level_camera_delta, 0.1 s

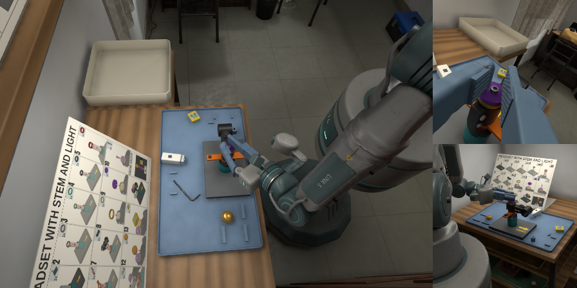R 59 626 351, -60 23 76, 78 -4 63, 15. Camera 801, 3 88 48, 100 -3 0

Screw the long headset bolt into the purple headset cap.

R496504499499500497491
